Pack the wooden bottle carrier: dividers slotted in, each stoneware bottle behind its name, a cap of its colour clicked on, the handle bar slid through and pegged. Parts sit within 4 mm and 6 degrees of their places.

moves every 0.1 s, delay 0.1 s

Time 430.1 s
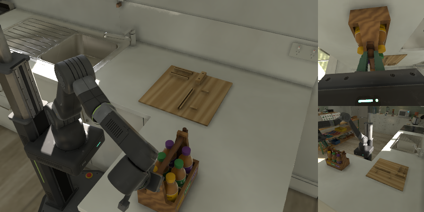C541 R497704390528580553411500546014e435633438

R499501502
hold
hold
R499500502500500500513
hold
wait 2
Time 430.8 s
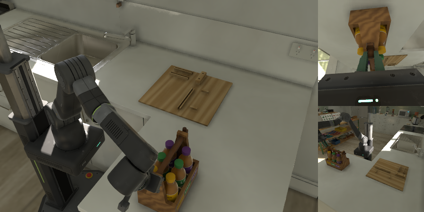C541 R497705390528580553411501546016e435633438

hold
hold
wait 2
R500491502
R500482503
R498469508500500500500
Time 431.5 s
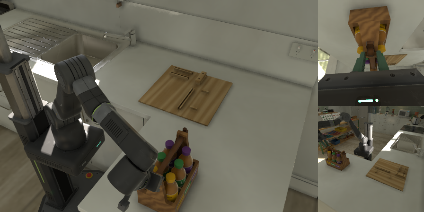C541 R497702390528580553411500546027e435633438

R496460515500500500540
R494459526500500500540
R491463535500500500540
R488465539500500500540
R484467539500499500540
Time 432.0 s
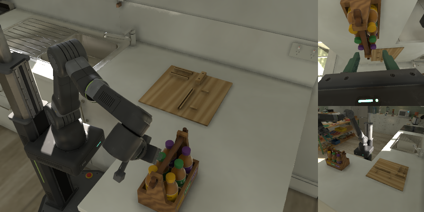C541 R494683403528580553411500546067e429625449

R474473532500499500540
R465480523501500500540
R461489513501500500528
R464497505
R475503501
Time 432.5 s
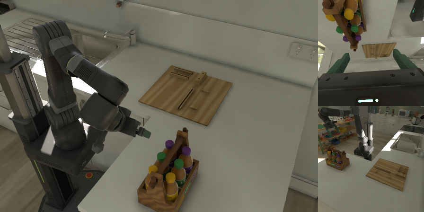C541 R478672416528580554411500546110e415616464

R486506501
hold
R499501501
hold
hold
hold
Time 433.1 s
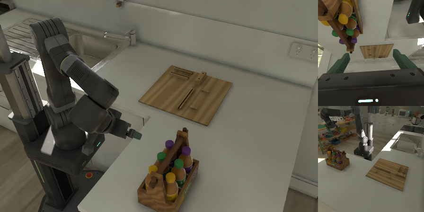C541 R472674416528580554411500546110e412615466

hold
R500500500
hold
hold
hold
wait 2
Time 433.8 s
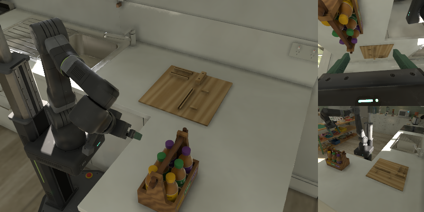C541 R473674415528580554411500546110e412615466

hold
hold
hold
hold
hold
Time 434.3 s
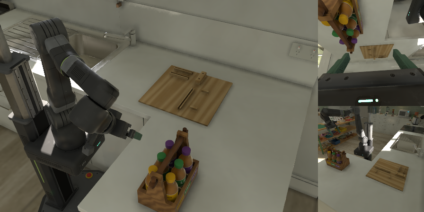C541 R473674415528580554411500546110e412615466

done
